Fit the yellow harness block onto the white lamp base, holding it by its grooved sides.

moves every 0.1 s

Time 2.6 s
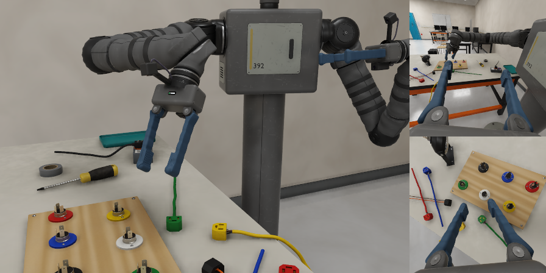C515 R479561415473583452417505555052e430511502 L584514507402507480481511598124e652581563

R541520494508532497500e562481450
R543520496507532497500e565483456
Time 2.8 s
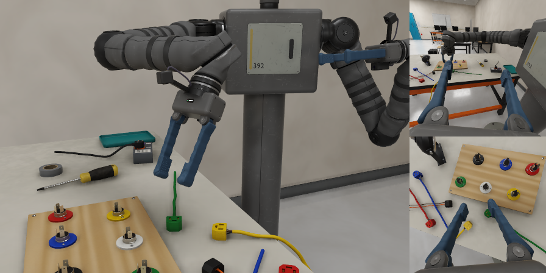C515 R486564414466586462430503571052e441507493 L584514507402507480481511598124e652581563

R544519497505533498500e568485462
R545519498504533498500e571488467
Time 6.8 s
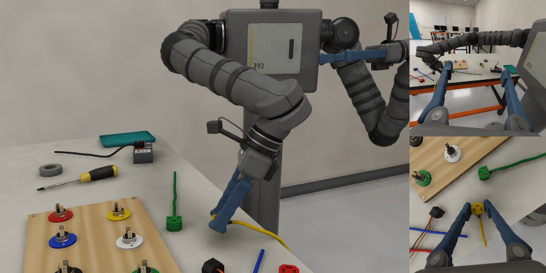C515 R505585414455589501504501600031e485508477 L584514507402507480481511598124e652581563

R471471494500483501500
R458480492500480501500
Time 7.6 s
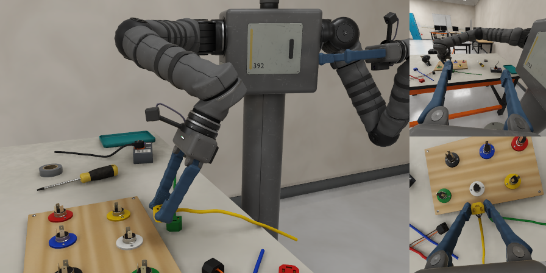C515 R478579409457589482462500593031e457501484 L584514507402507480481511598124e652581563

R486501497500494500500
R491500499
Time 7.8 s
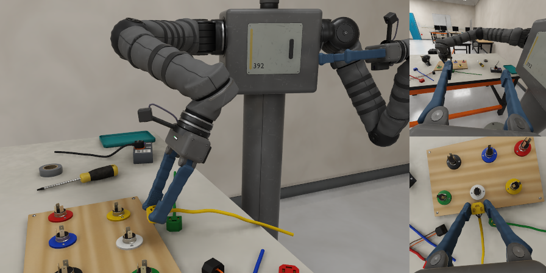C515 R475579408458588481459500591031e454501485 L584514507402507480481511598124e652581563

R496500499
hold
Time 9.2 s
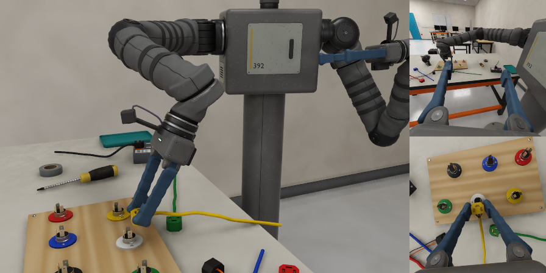C515 R468579406457589481460500592031e452501486 L584514507402507480481511598124e652581563

R483503493
R491504496
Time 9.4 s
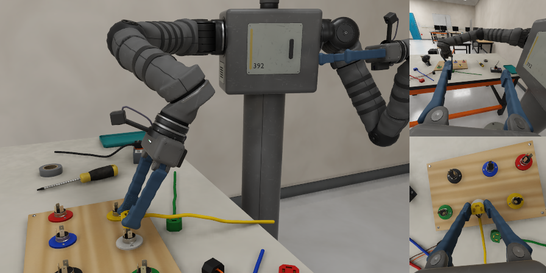C515 R464580404457588481461501592031e451502487 L584514507402507480481511598124e652581563

hold
R499503500
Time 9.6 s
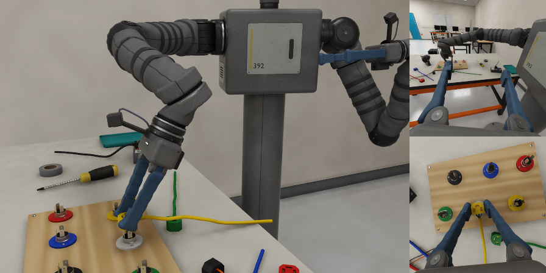C515 R463581404457588481461501592031e451502487 L584514507402507480481511598124e652581563

hold
R500502500
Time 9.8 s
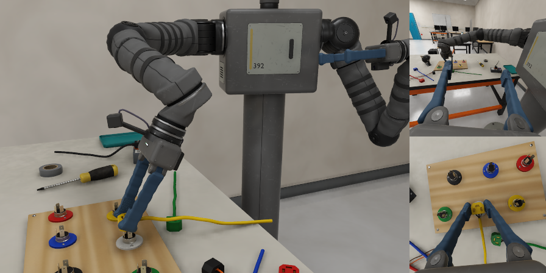C515 R463581404457588481461501592031e451503487 L584514507402507480481511598124e652581563

hold
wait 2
R500501500
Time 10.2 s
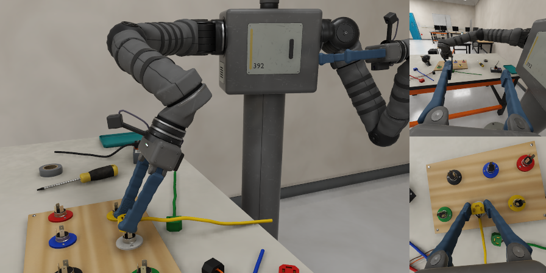C515 R463581404457588481461501592031e451503487 L584514507402507480481511598124e652581563

R500502500
R500503500
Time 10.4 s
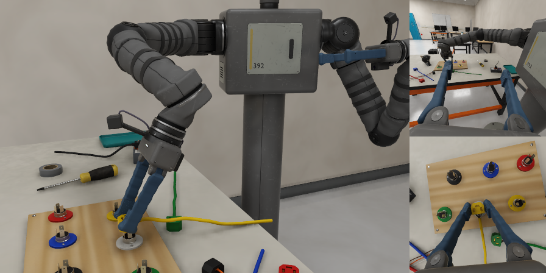C515 R463581404457588481461501592031e451503487 L584514507402507480481511598124e652581563

R500504500
R500505500
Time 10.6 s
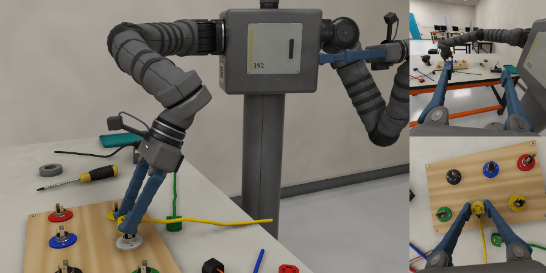C515 R463582404457588481461501592031e451503487 L584514507402507480481511598124e652581563

R500505500
R500504500
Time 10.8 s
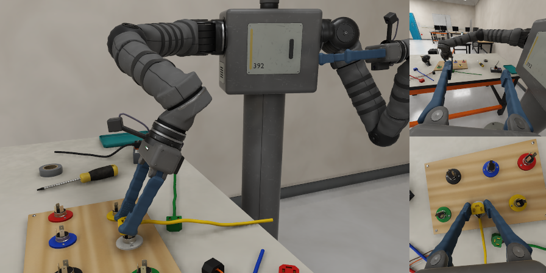C515 R463583404457588481461501592031e452504486 L584514507402507480481511598124e652581563

hold
hold
R500504501
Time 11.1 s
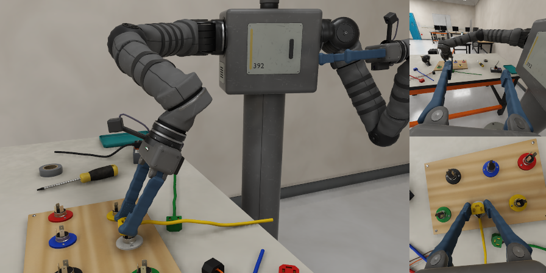C515 R463583404457588481461501592031e452504486 L584514507402507480481511598124e652581563

R500506501
R500508501501500500500
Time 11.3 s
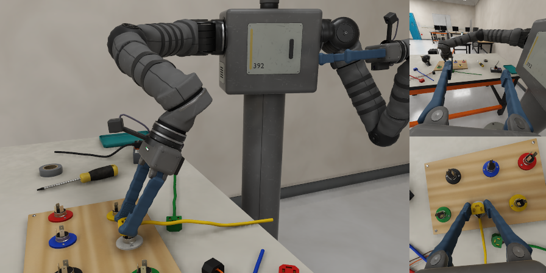C515 R463583404457588480461501592031e452504487 L584514507402507480481511598124e652581563

R500509501
R500511501
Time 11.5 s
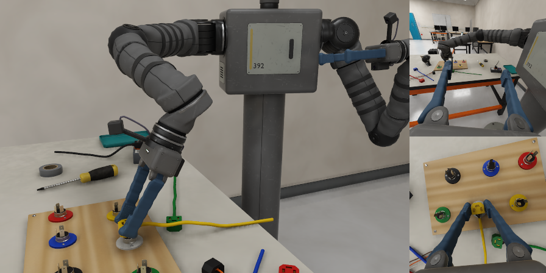C515 R463584404457588481461500592031e452504486 L584514507402507480481511598124e652581563

R500510501
R500511501
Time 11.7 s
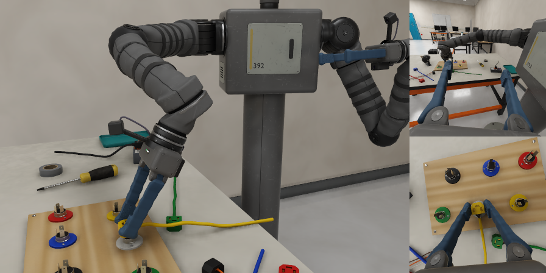C515 R463584404457588481461501592031e452505486 L584514507402507480481511598124e652581563

R500512501
R500514502
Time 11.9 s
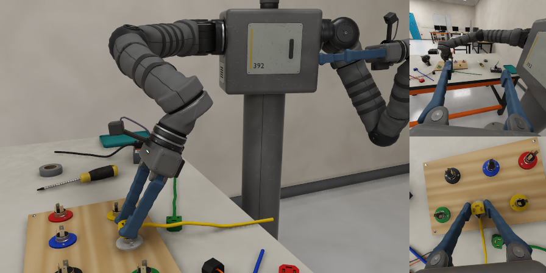C515 R463584404457588481461501592031e452505486 L584514507402507480481511598124e652581563

R500515502
R500516502
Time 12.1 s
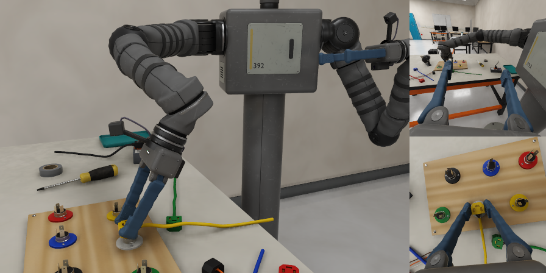C515 R463584404456588481461501592031e452505486 L584514507402507480481511598124e652581563

R500517502
R500499500501500500500
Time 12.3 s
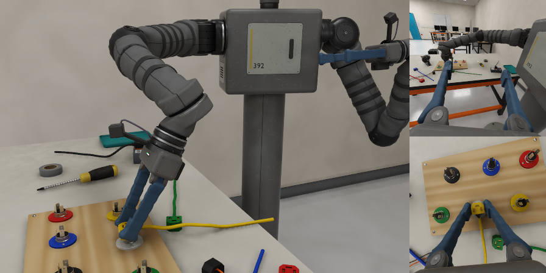C515 R463585404456588481461501592031e452505486 L584514507402507480481511598124e652581563

R500497500
hold
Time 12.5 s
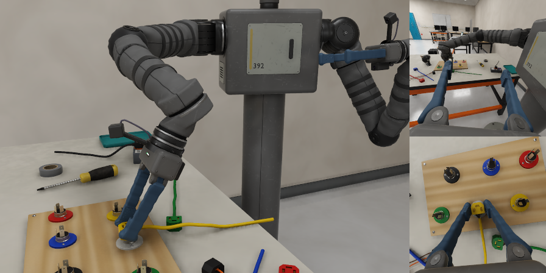C515 R463585404456588481461500592031e452505486 L584514507402507480481511598124e652581563

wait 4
R500496501
hold
hold
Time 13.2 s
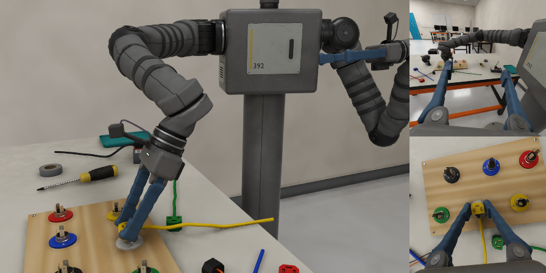C515 R463585404457588481461500592031e452505486 L584514507402507480481511598124e652581563

hold
R500499500
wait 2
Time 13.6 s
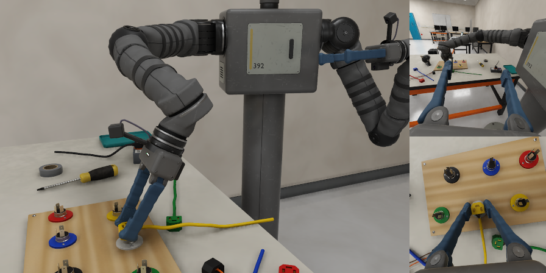C515 R463585404456588481461500592031e452505486 L584514507402507480481511598124e652581563

hold
R500500500
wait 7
R500500500500500500529
hold
hold
hold
hold
hold
hold
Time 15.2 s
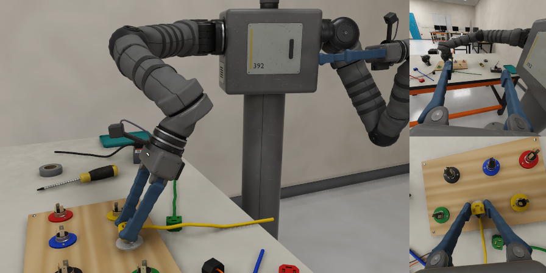C515 R463585404456588481461500592033e452505486 L584514507402507480481511598124e652581563

hold
hold
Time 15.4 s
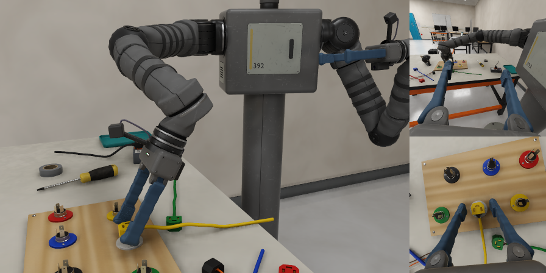C515 R463585404456588481461500592060e452505486 L584514507402507480481511598124e652581563

hold
R500499500
R501493501
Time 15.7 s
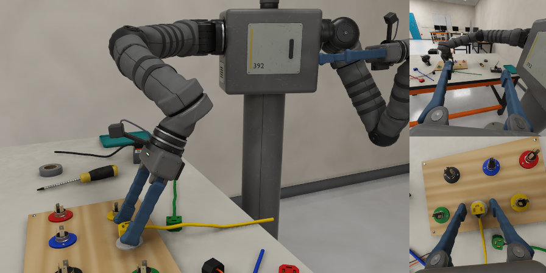C515 R463585404457588481461500592060e452505486 L584514507402507480481511598124e652581563

R503484502
R506473503
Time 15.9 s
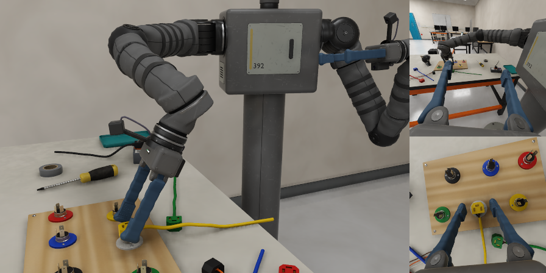C515 R464583404456588481461500592060e452504486 L584514507402507480481511598124e652581563

R510465504
R513457505
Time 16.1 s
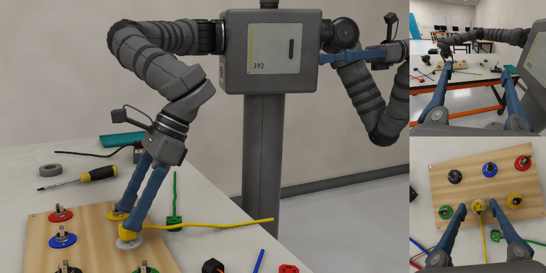C515 R465577405457588481461501592060e451500487 L584514507402507480481511598124e652581563

R515454506
R514458506
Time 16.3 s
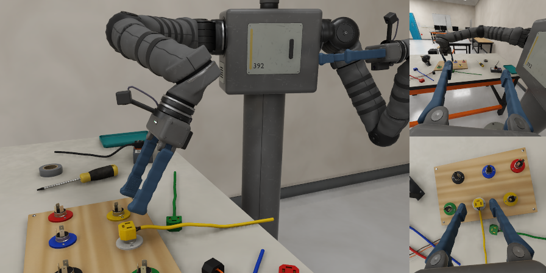C515 R468569406457588481461501592060e451496487 L584514507402507480481511598124e652581563

R511468505
R507481503
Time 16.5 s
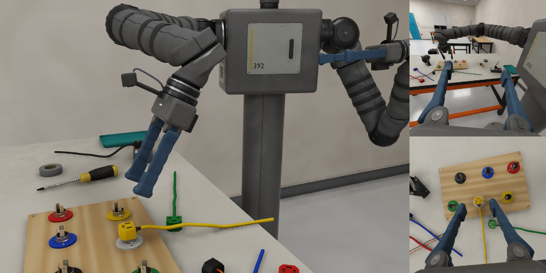C515 R470562407457588481461501592060e451492487 L584514507402507480481511598124e652581563

hold
R501498501
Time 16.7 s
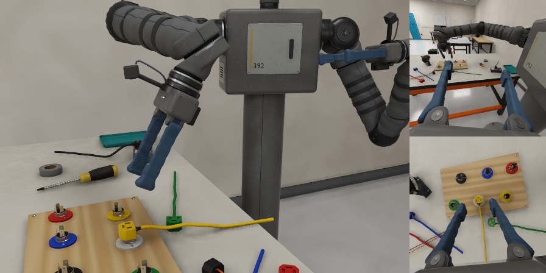C515 R471560407457588481461501592060e452490487 L584514507402507480481511598124e652581563

hold
hold
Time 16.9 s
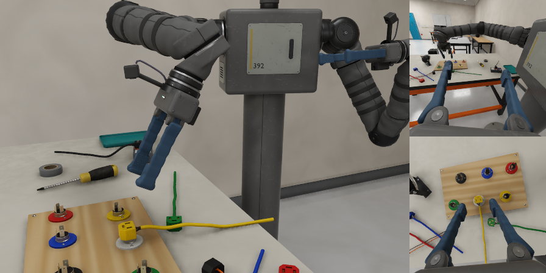C515 R471560407457588481461500592060e452490487 L584514507402507480481511598124e652581563

hold
hold
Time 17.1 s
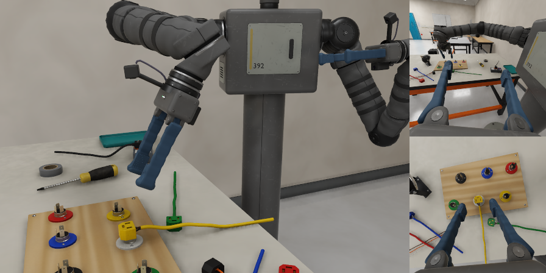C515 R471560407457588481461500592060e452490487 L584514507402507480481511598124e652581563

hold
hold
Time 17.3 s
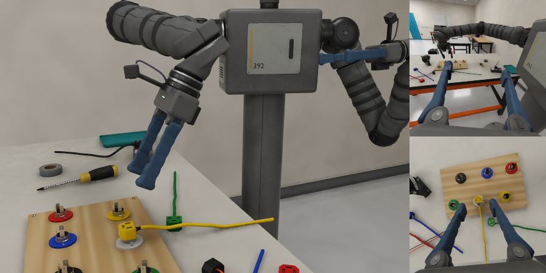C515 R471560407457588481461500592060e452490487 L584514507402507480481511598124e652581563

hold
hold
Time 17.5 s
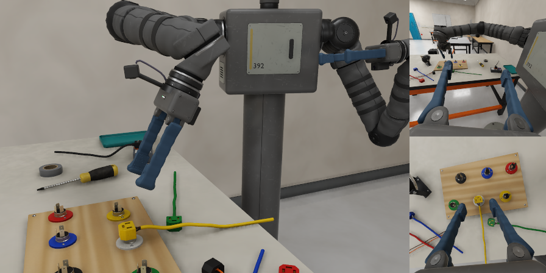C515 R471560407457588481461500592060e452490487 L584514507402507480481511598124e652581563

done
